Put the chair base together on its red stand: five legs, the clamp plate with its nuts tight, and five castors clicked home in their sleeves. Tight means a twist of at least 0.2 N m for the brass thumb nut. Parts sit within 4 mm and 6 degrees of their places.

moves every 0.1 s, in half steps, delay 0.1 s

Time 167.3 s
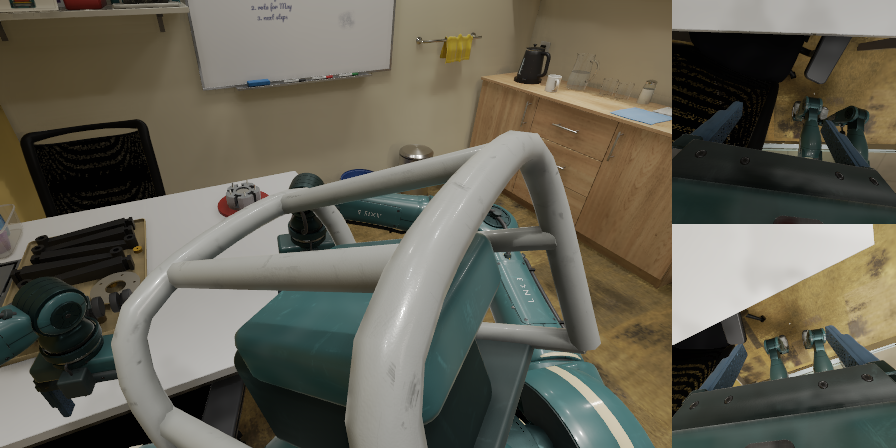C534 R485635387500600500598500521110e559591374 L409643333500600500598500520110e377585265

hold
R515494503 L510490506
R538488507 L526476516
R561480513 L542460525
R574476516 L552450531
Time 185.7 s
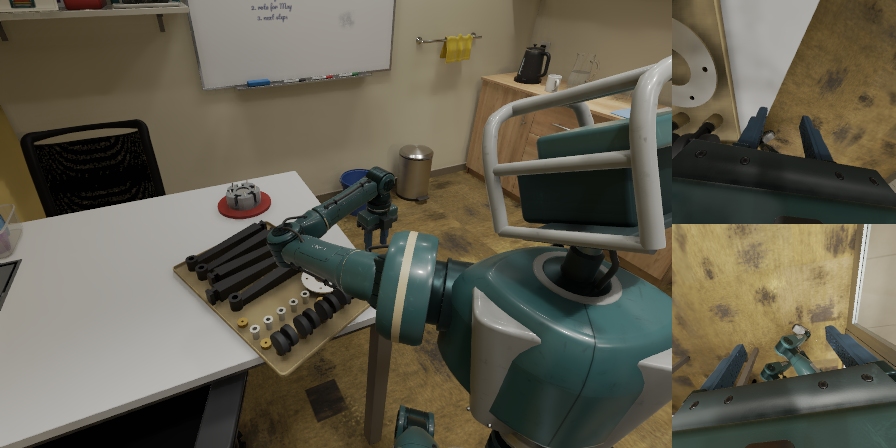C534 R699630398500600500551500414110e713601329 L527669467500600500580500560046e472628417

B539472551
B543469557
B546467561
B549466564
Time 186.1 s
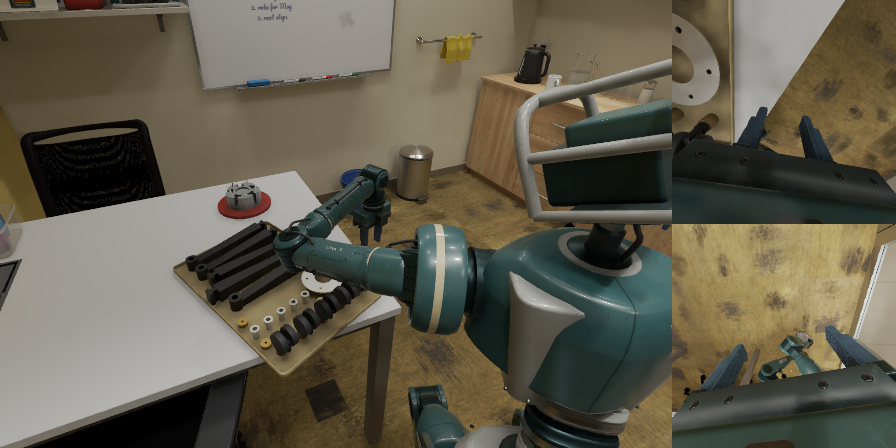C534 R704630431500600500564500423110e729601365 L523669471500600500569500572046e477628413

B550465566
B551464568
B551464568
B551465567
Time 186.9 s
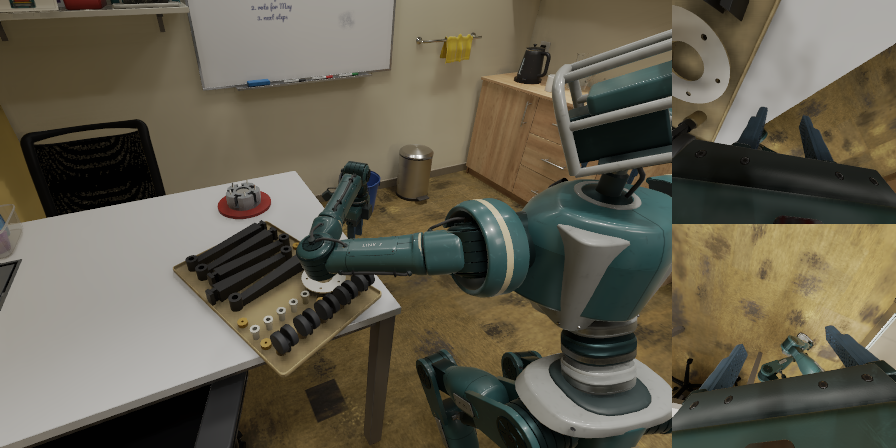C534 R695630508500600500588500452110e743601455 L511669478500600500538500593046e491628407

B536474548
B531477542
B526481535
B520485528
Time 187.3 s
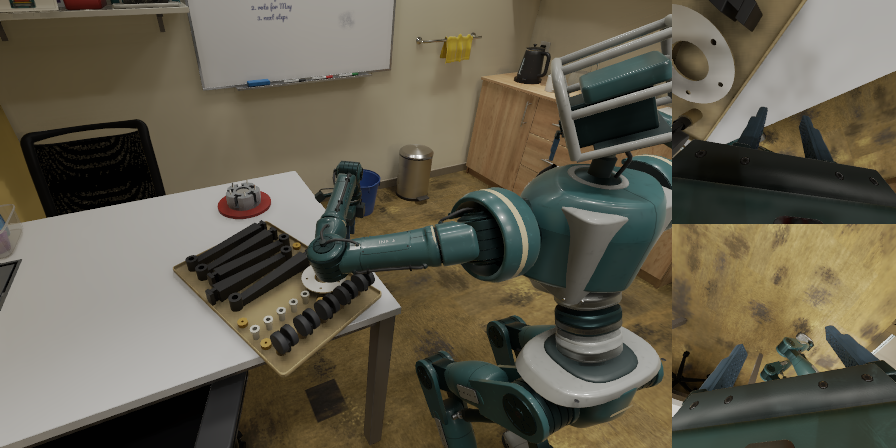C534 R685630532500600500593500464110e739601486 L507669479500600500526500597046e495628406

B514489519
B508493511
B504497505
B504498504
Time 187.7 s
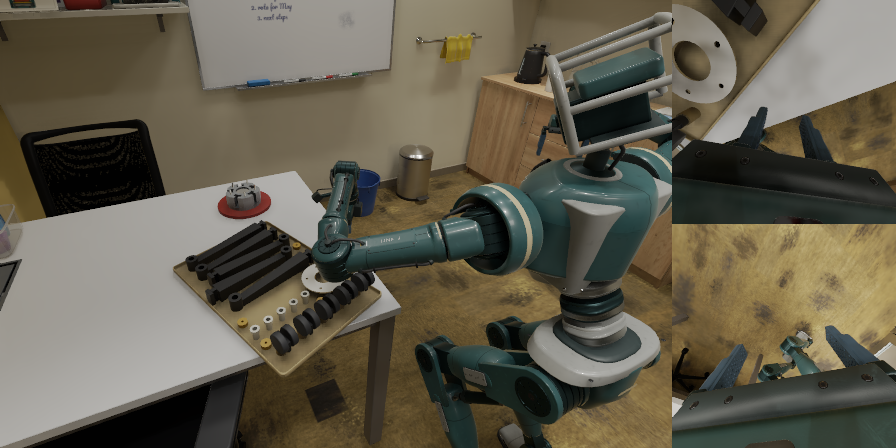C534 R682630539500600500595500468110e738601495 L506669480500600500522500598046e497628406

B509496508
B515492514
B522489519
B527486524
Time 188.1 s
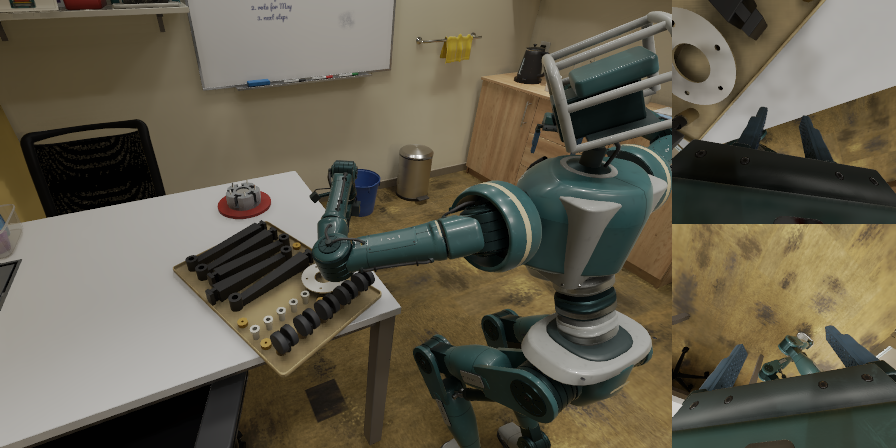C534 R677630547500600500596500471110e735601505 L504669481500600500518500598046e498628407

B533484529
B538482534
B542480538
B546478542
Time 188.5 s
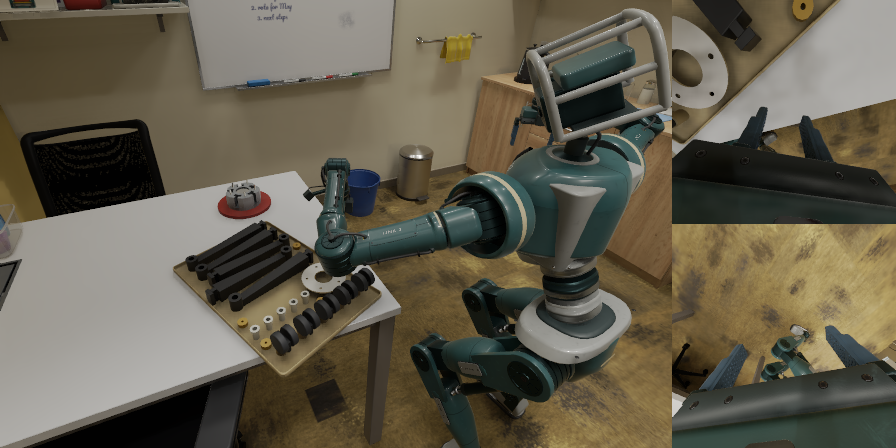C534 R664630568500600500598500480110e726601532 L498669486500600500509500600046e499628412

B551476545
B555474549
B559473552
B562472555
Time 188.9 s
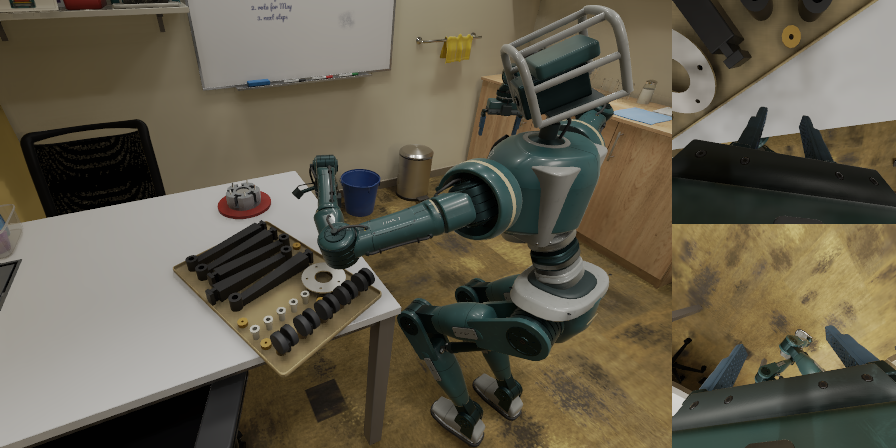C534 R642630596500600500600500494110e708601569 L489669492500600500495500600046e500628418

B564471557
B566470559
B568469561
B569468562
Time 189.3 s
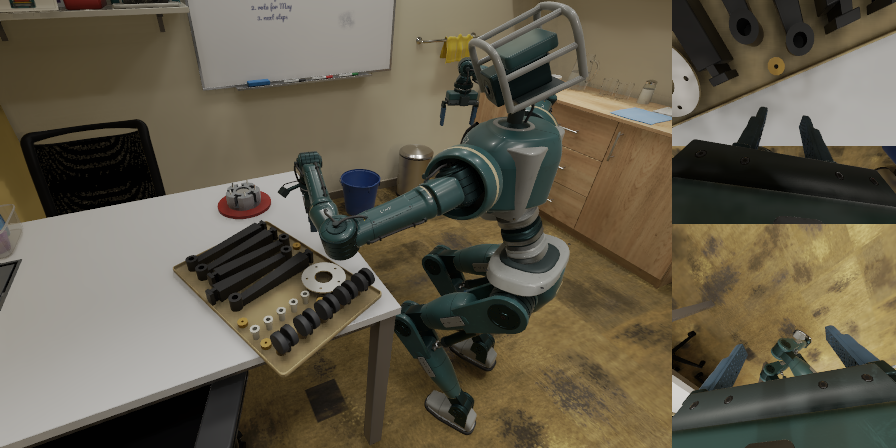C534 R610630626500600500599500511110e679601610 L476669497500600500478500598046e500628426

B569468562
B569469562
B569469561
B569469561
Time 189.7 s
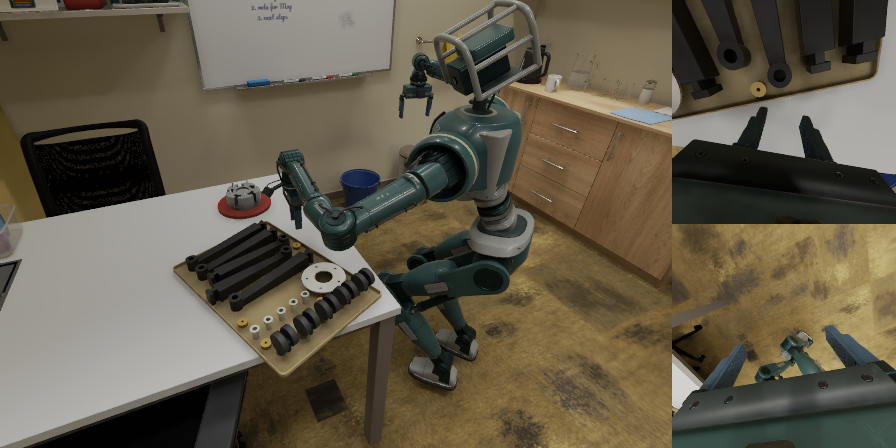C534 R570630651500600500596500529110e642601648 L462669500500600500461500592046e498628435

B567469560
B565470558
B562472555
B559473553
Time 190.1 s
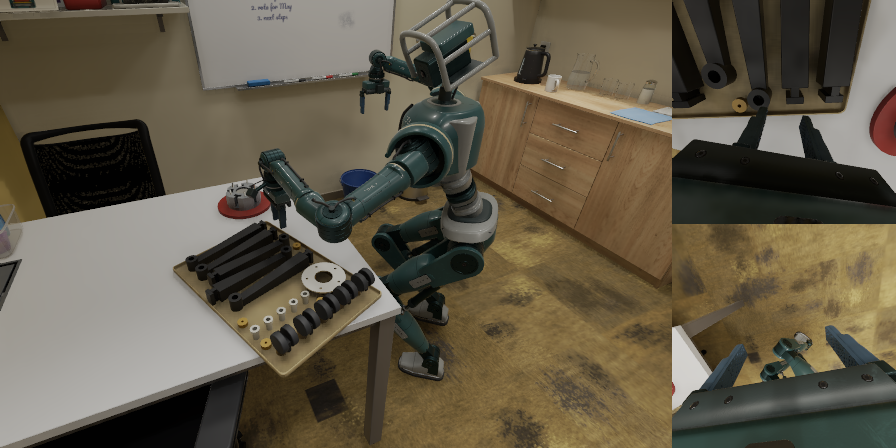C534 R525630669500600500589500546110e601601677 L448669500500600500444500583046e496628443

B556474550
B552475547
B548477543
B543479539
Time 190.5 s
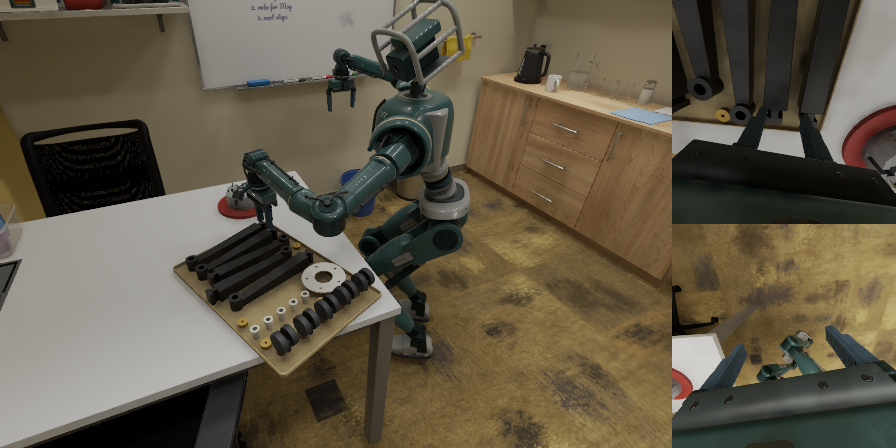C534 R495630676500600500582500557110e564601695 L438669499500600500435500576046e492628448

B538481534
B533484530
B528486525
B523489521
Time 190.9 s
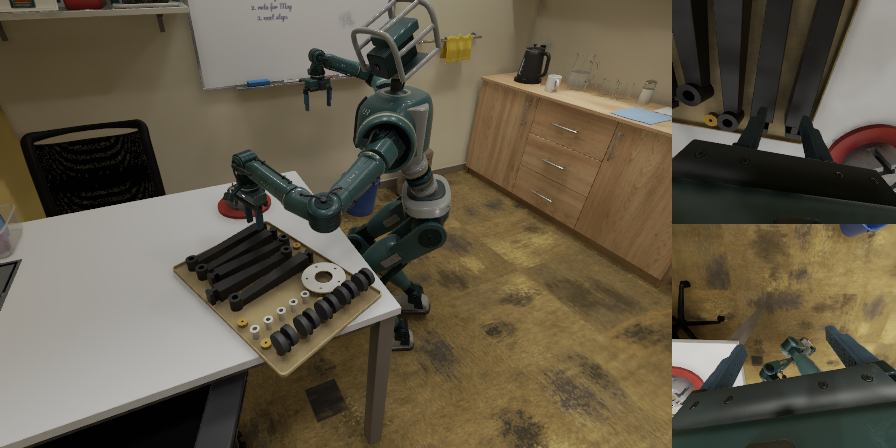C534 R472630679500600500577500564110e539601704 L431669498500600500428500569046e490628452

B517491516
B512494511
hold
hold
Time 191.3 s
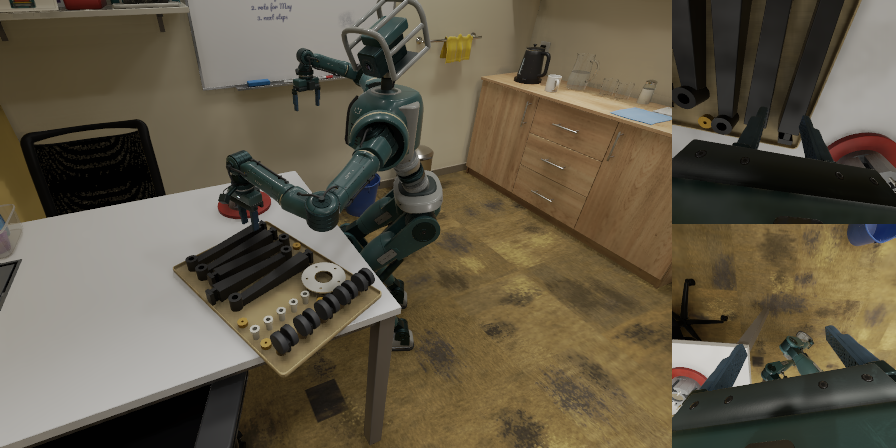C534 R463630679500600500575500566110e529601707 L429669497500600500426500567046e489628453

hold
hold
hold
L498504505
L497508511500502500500
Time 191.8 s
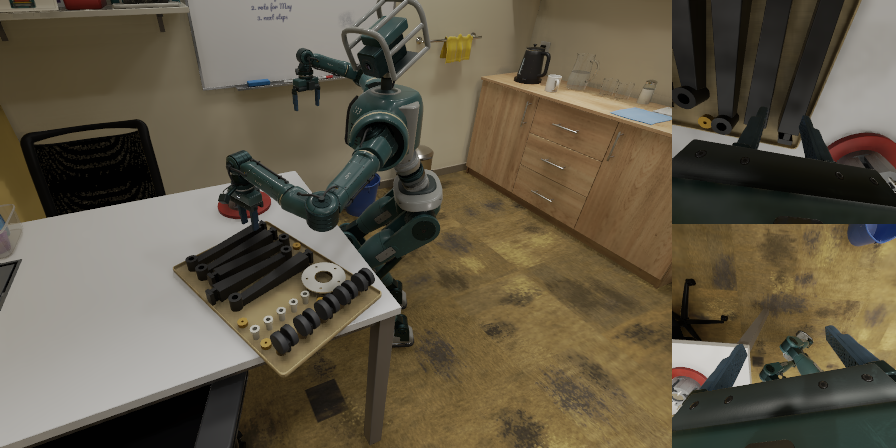C534 R464630679500600500575500566110e530601706 L429669497500600500426500567046e489628453

L495512516500504500500
L493512517500504500500
L495510516500504500500
L497506511
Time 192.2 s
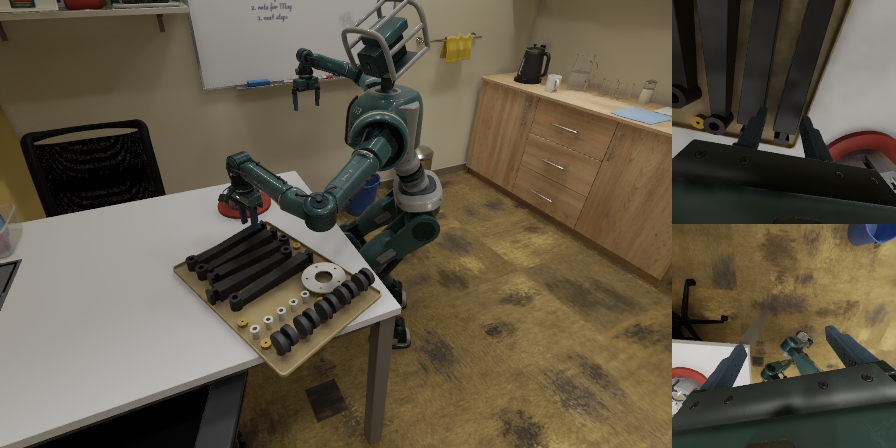C534 R464630679500600500575500566110e530601707 L428672501500600500428500569046e487630455

hold
L498502501
hold
L500500500
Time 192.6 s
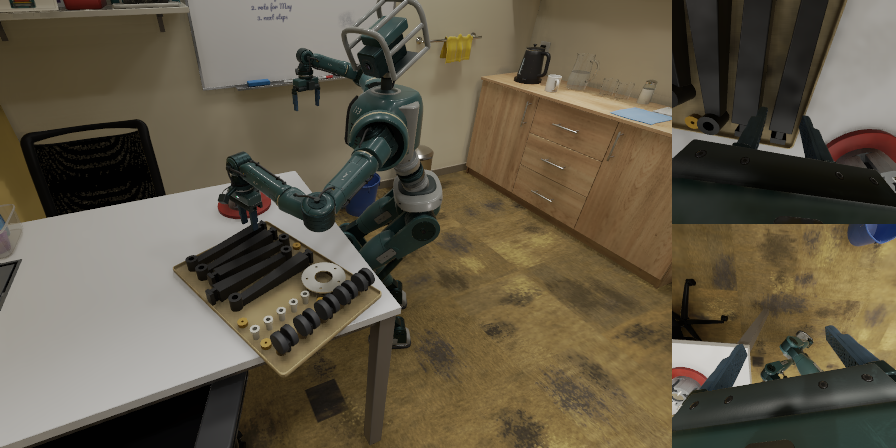C534 R464630679500600500575500566110e530601707 L427672501500600500428500569046e486630456

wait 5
L499500498
hold
hold
hold
L499516503
L497534504500502500500
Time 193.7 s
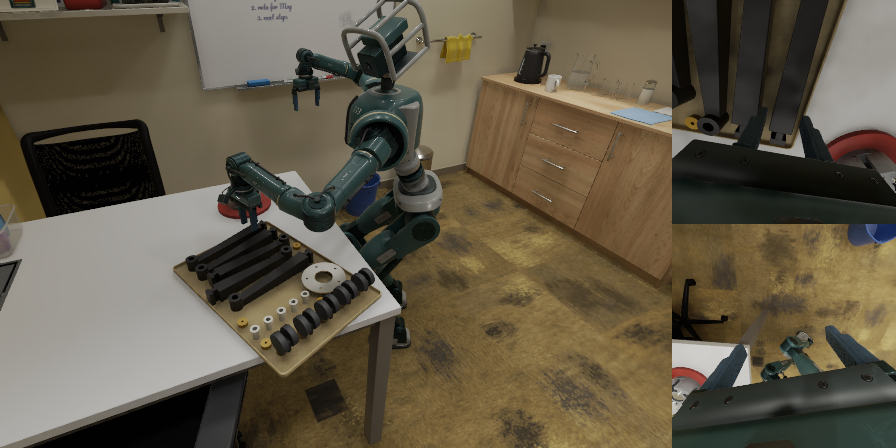C534 R464630679500600500575500566110e529601706 L427672501500600500428500569046e486631456

L499542503
L500538500
L500524500
hold
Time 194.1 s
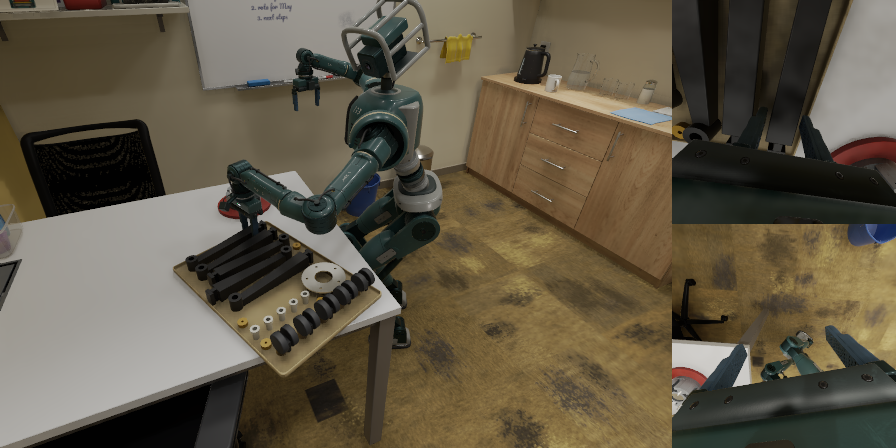C534 R464630679500600500575500566110e530601707 L427680501500600500428500570046e487633456

hold
L500500500500500500468
hold
hold
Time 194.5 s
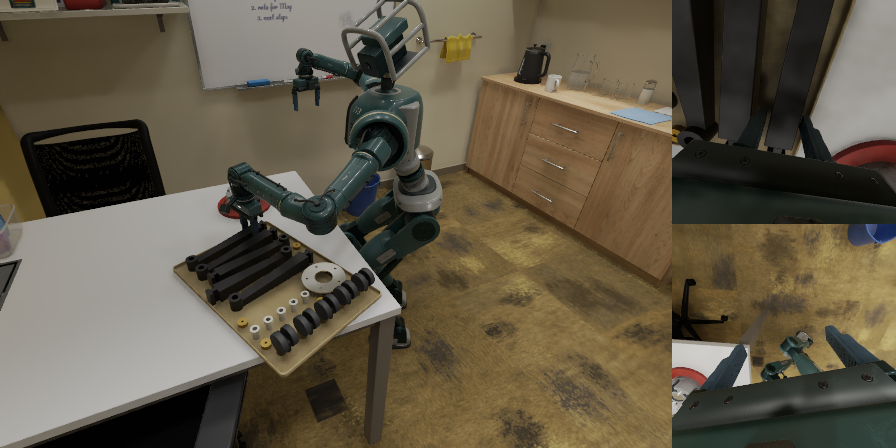C534 R464630679500600500575500566110e530601707 L427681502500600500428500570038e487633456

hold
hold
hold
L500488500
L501474502500502500500
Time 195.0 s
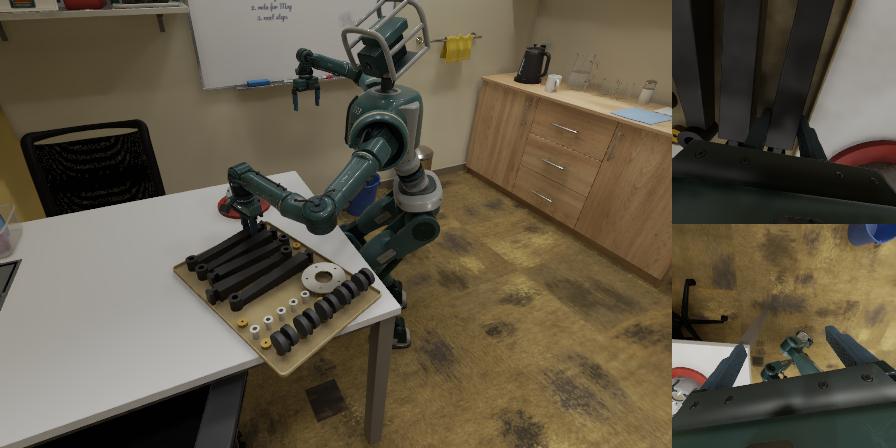C534 R464630679500600500575500566110e530601707 L427680502500600500429500570036e487633456

L500454504500516500500
L501440511498534501500
L499436521498560501500
L501442529498584501500
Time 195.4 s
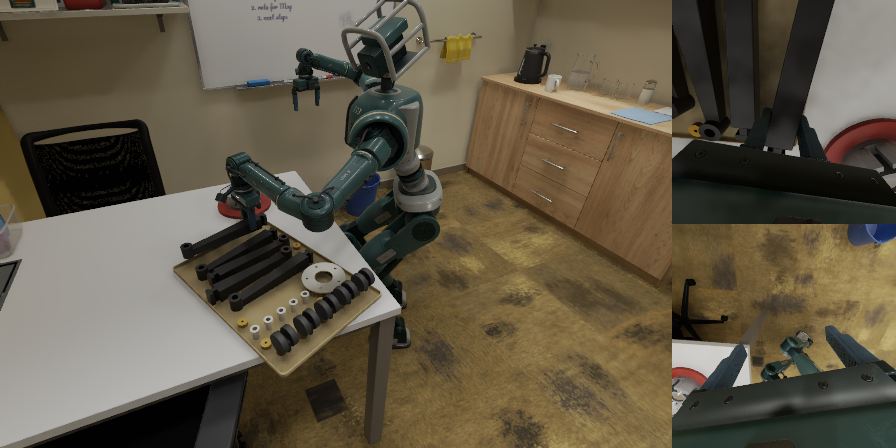C534 R464630679500600500575500566110e529601706 L427669504500600500447500585036e484630457

L501450533500600500500e477468508
L502454535500604500500e475462508
L501454533501604502500e477456508
L501458533501604502500e480462508
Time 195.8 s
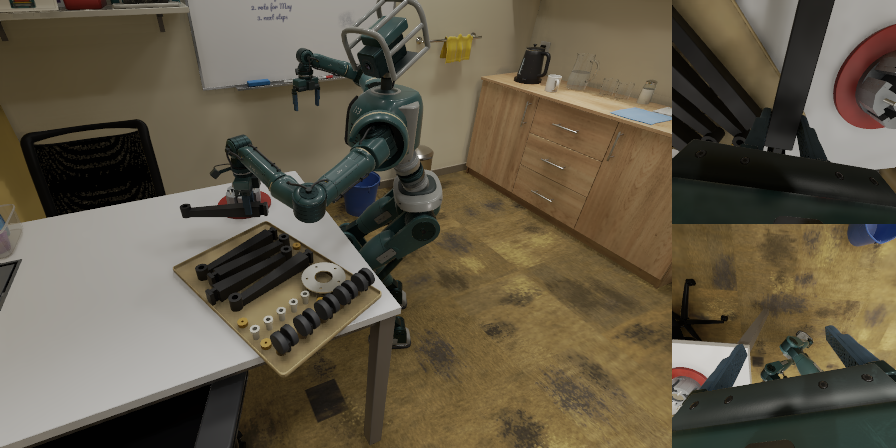C534 R464630679500600500575500566110e529601707 L428660511501600500519500598036e479623459

L501462533501606502500e479458511
L502470535501606502500e481470512
L501480536501606502500e480484517
L502490535501604502500e481494519
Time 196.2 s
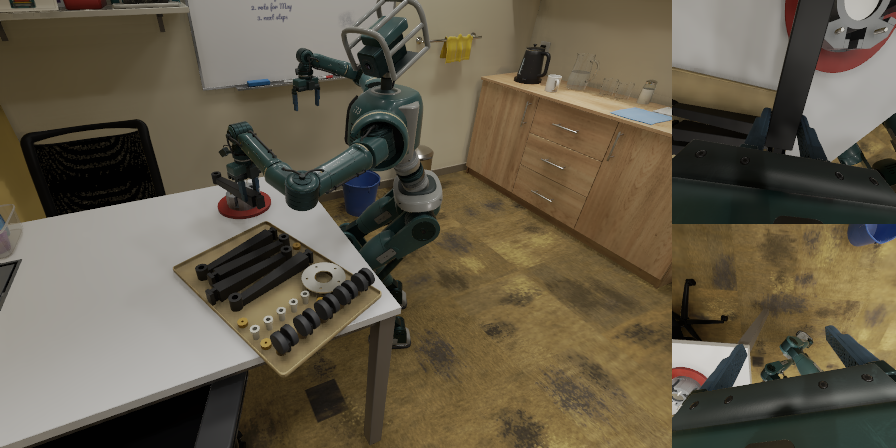C534 R464630679500600500575500566110e529601707 L428654518501600500582500557036e475617462

L501496533501606502500e482496518
L501498533501606502500e484498517
L501498536501606502500e484496517
L501498536503604501500e485480515
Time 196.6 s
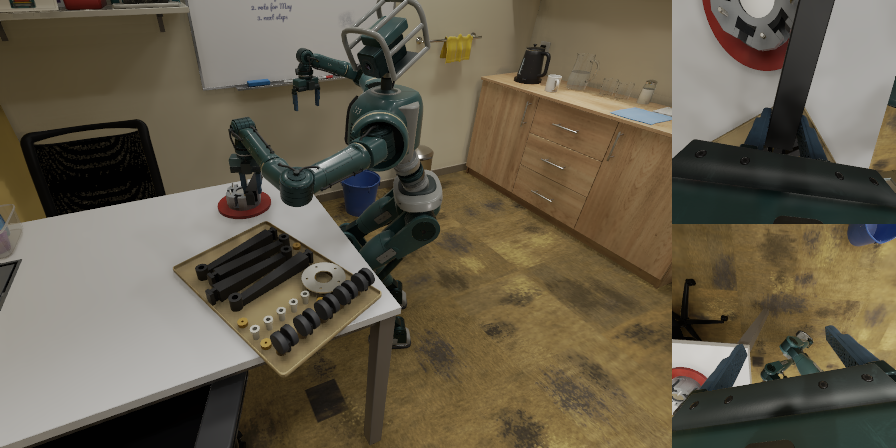C534 R464630679500600500575500566110e529601707 L429653525500600499599500484036e471616466

L502498535503606501500e487482514
L501498533503606501500e486488516
L502500535503606501500
L501498536502606499500
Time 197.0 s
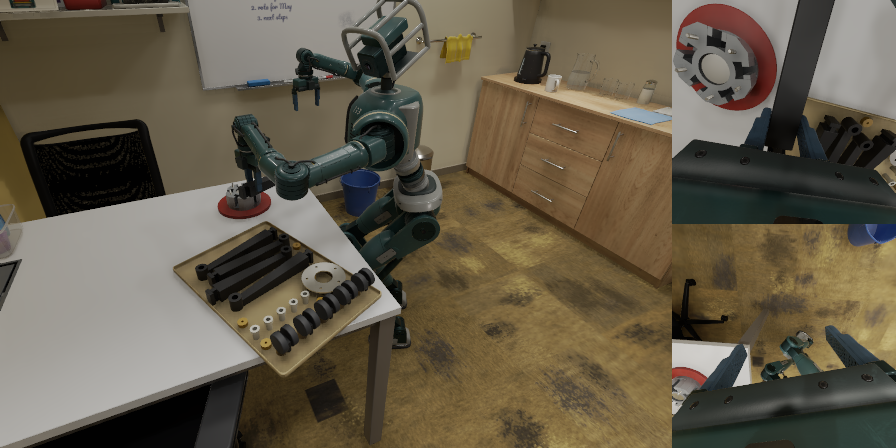C534 R464630679500600500575500566110e529601707 L429653533500600500551501414036e468613469

L502498535500606500500
L501500533500604500500
L501506533502602499500
L500512531501594497500e485500523
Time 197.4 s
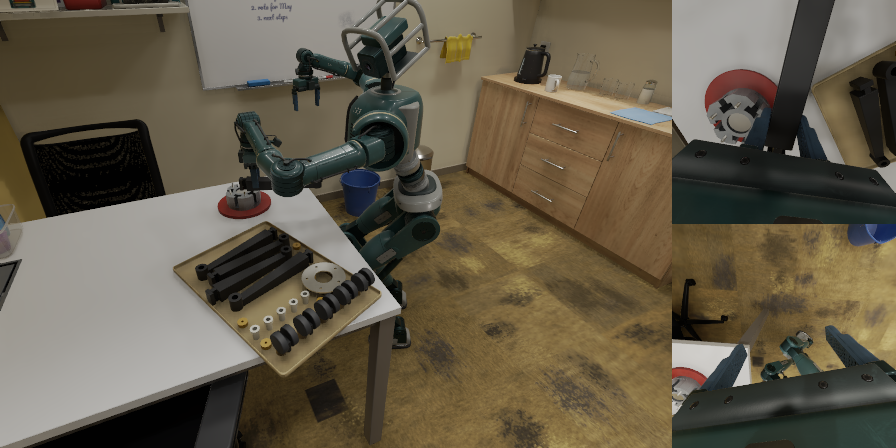C534 R464630679500600500575500566110e529601707 L429654539500600500487500401036e465614474

L501526524501574497500e490502516
L501536515500548500500
L502536508500524500500
L501526502
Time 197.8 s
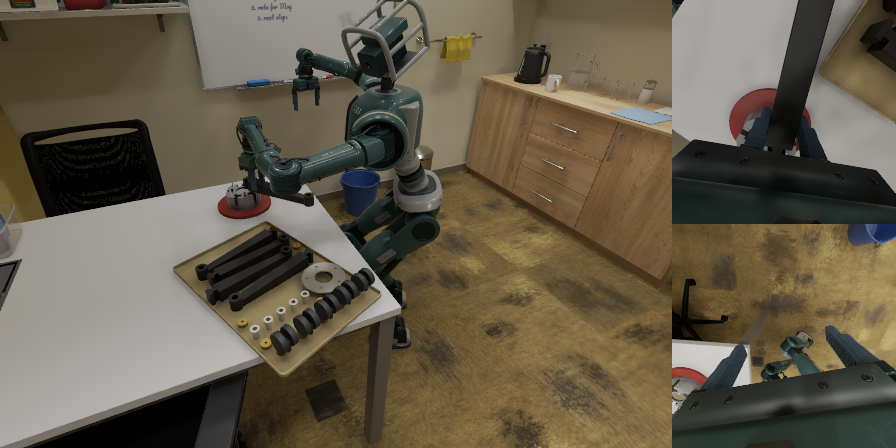C534 R464630679500600500575500566110e530601707 L430660543500600500450500413036e464616476

L502512499
L502504499499500498500
hold
L500498500
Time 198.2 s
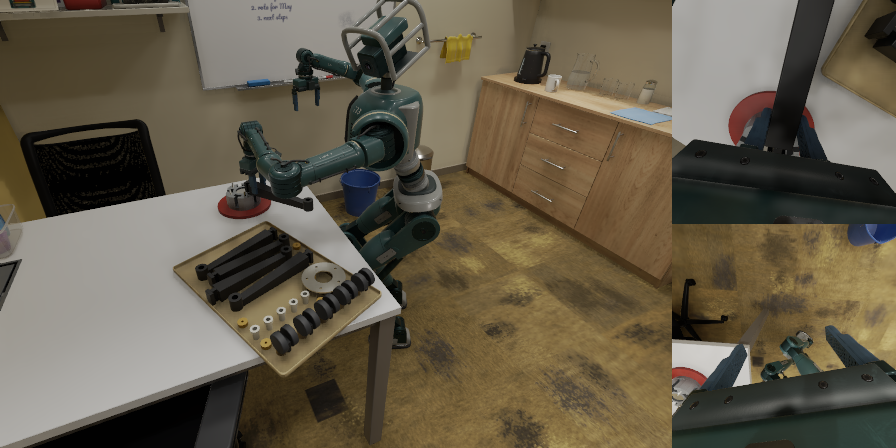C534 R464630679500600500575500566110e530601707 L430662543500600501450500414036e464617476

hold
hold
L502504504499502498500
L506512508498504496500
L506518508
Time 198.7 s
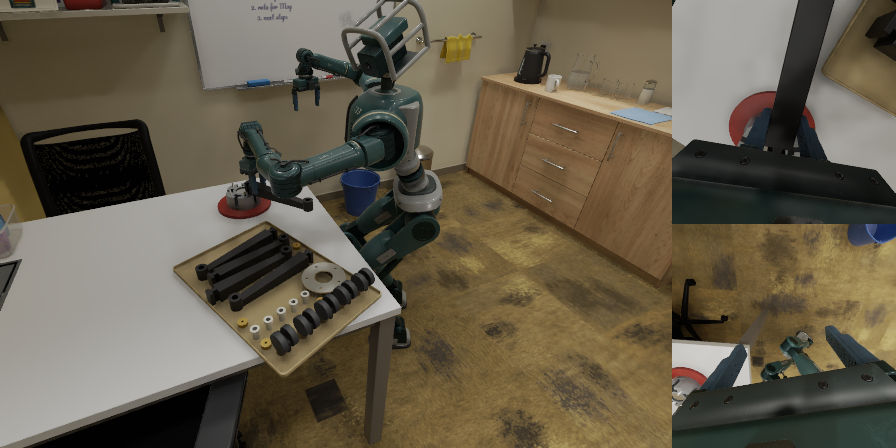C534 R464630679500600500575500566110e530601707 L430664544501600500448501414036e463617477

L503516505497502499500
L501510502
hold
hold
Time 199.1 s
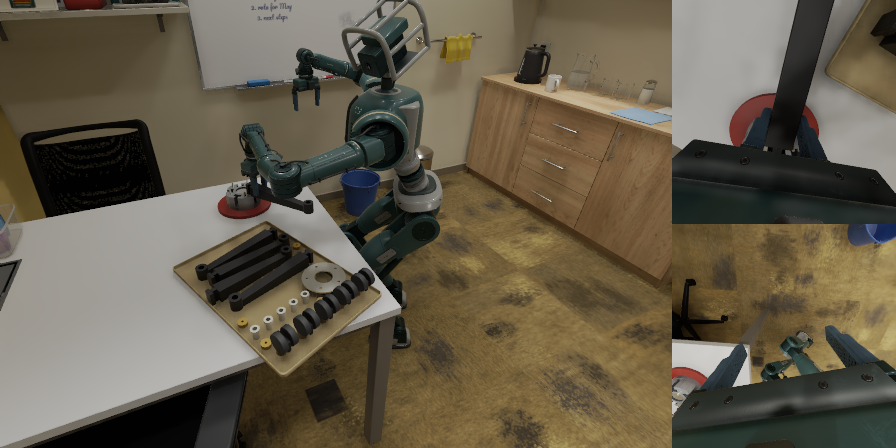C534 R464630679500600500575500566110e530601707 L430665545500600500448500415036e463618477

L503496501
L503488501
L500486500
hold
L500496500
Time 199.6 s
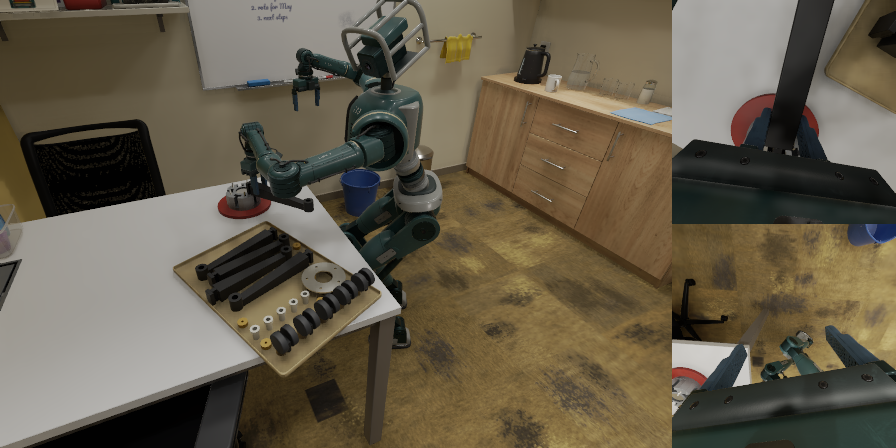C534 R464630679500600500575500566110e530601707 L431663545501600499448500415036e463617478

hold
hold
L500508500
L501516497
L501514497
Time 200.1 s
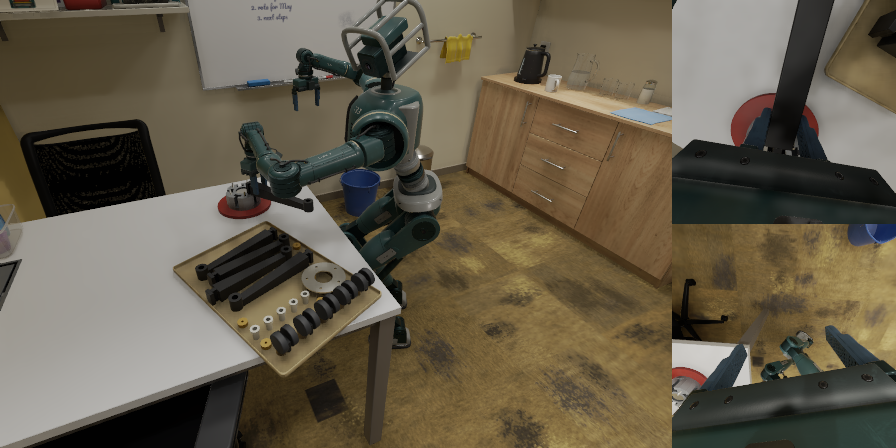C534 R464630679500600500575500566110e530601707 L430665545501600499448500415036e463618477

L500504500501498497500
hold
hold
hold
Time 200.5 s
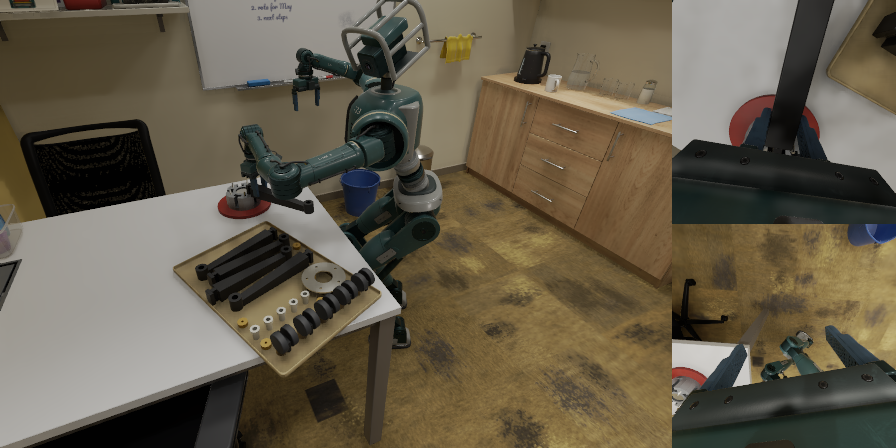C534 R464630679500600500575500566110e530601707 L430666545502600500448501414036e463619477

L502512499
L502526499
L500536500
L499532498
L499526498
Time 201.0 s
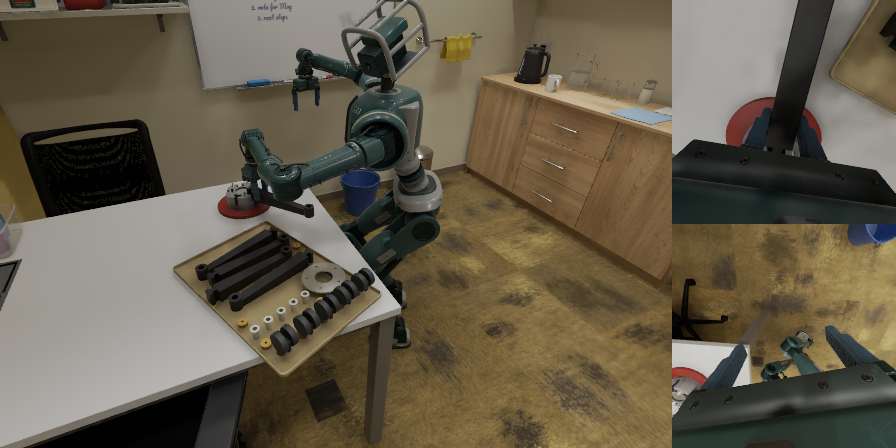C534 R464630679500600500575500566110e530601707 L431672545502600500448501414036e464622477

L499518498
L499510498
hold
hold
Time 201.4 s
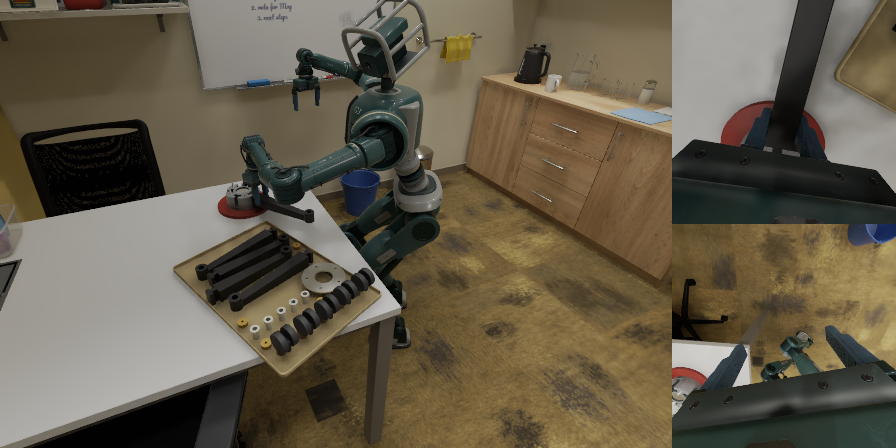C534 R464630679500600500575500566110e530601707 L431675545501600500448501415036e464623477

L499500498498500501510
hold
L500500500
hold
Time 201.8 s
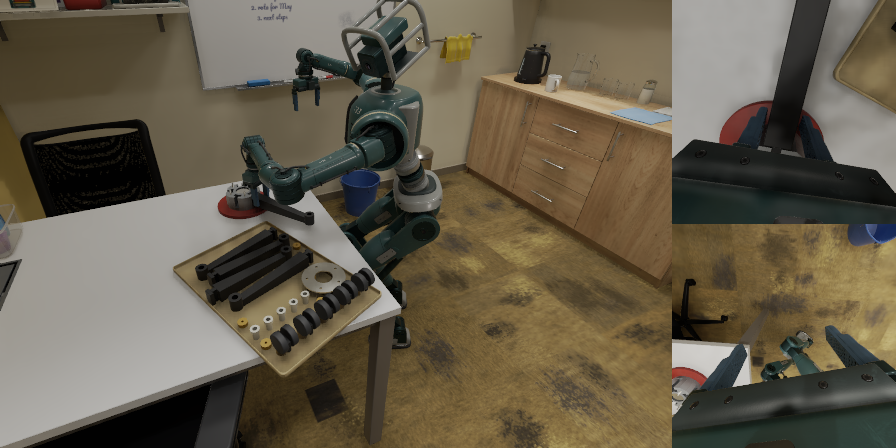C534 R464630679500600500575500566110e530601707 L430675544501600499448500415046e464623477

hold
L502490499
L502478499500498500500
L506456495500484500500
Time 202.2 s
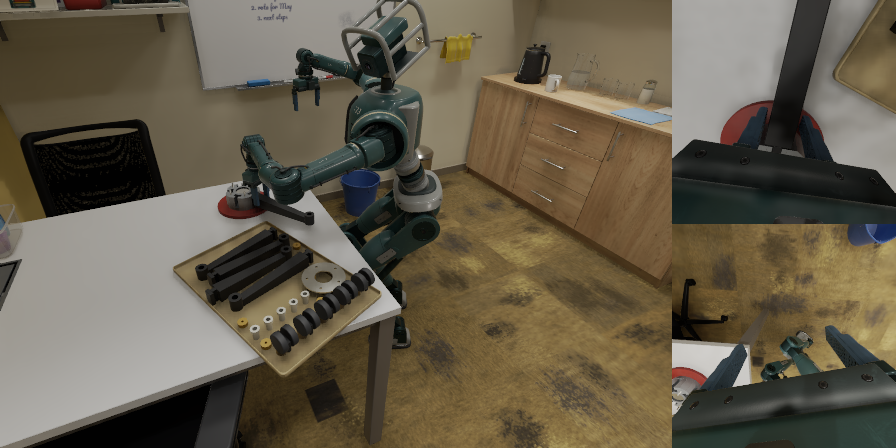C534 R464630679500600500575500566110e530601707 L431673544501600499448500414046e464622477

L512444489500468500500
L520446478500440500500
L528462467500414500500
L530480462500396500500e526490459
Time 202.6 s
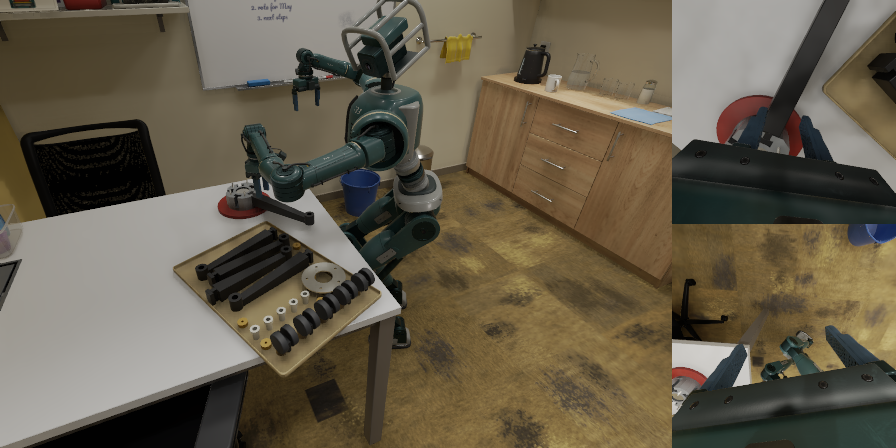C534 R464630679500600500575500566110e530601707 L435662539501600500496500400046e466619473

L531496459500390500500
L528502458500388500500
L525504458500388500500
L520504456499388498500
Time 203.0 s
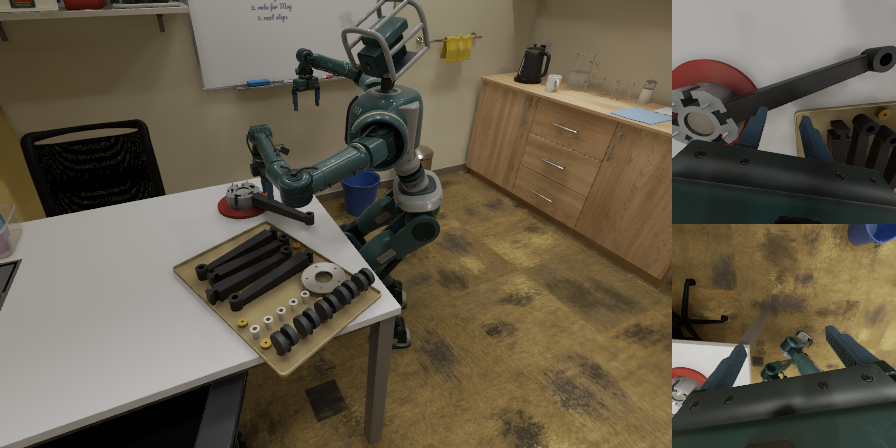C534 R464630679500600500575500566110e530601707 L440662531500600501562501421046e473618464

L517504455499388498500
L514504457500388500500
L514506457500390500500e535492468
L508506455499390498500
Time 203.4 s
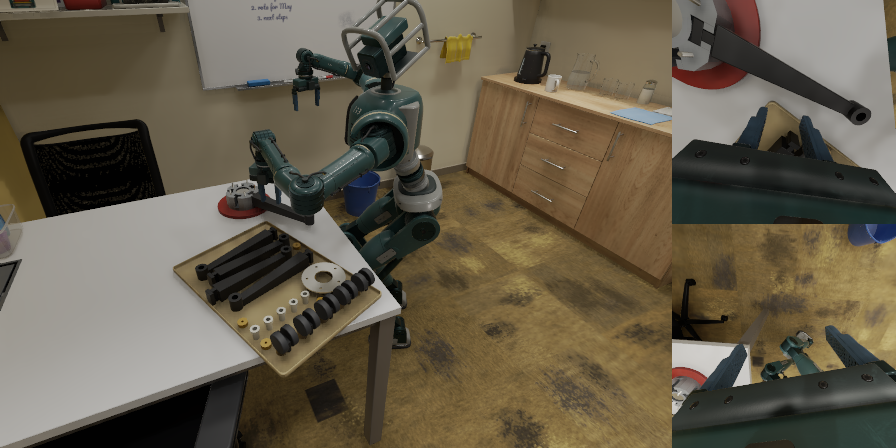C534 R464630679500600500575500566110e530601707 L443663522500600501599501489046e481618457

L506504454499388498500
L503504453500388500500
L500504453498388501500
L496504453499388498500
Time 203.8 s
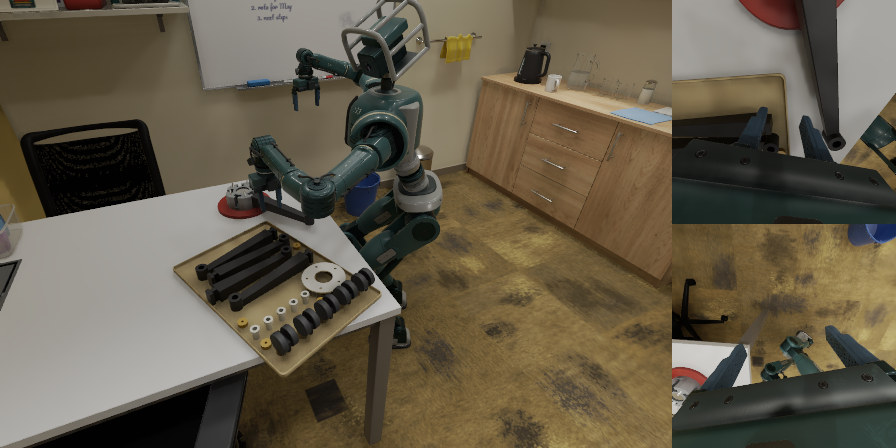C534 R464630679500600500575500566110e529601707 L444664512499600501576500565046e488618451

L494504454499388498500
L491506453500390500500
L489504452500390500500
L484504452499388498500e522490486
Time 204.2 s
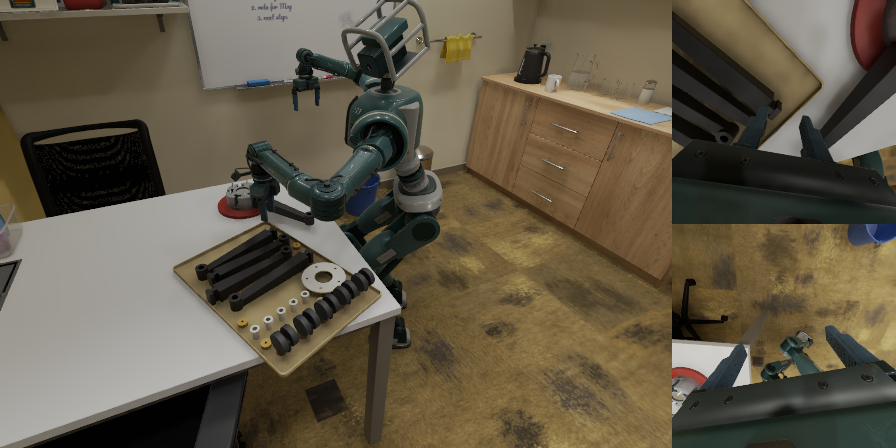C534 R464630679500600500575500566110e529601707 L442665502500600500507500600046e494617448

L482506453499390498500
L480514456500400500500
L482522462500414500500
L488526472500440500500
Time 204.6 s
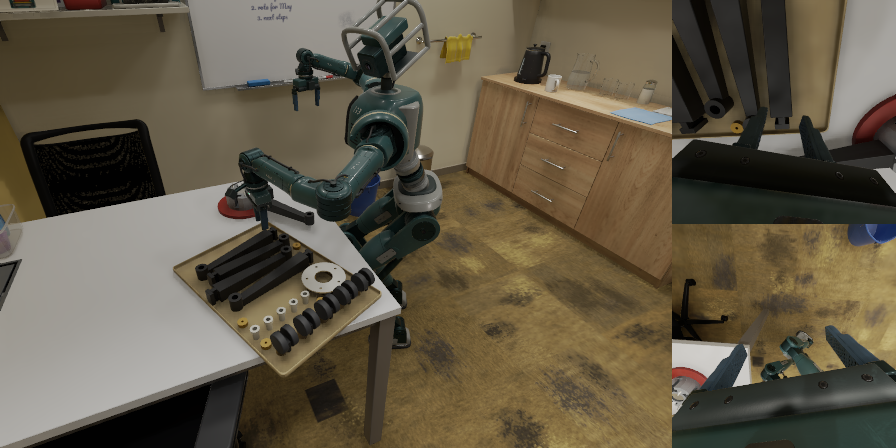C534 R464630679500600500575500566110e530601707 L438668493500600500439500579046e497616446

L493524486498468501500
L497514495498488501500
hold
hold
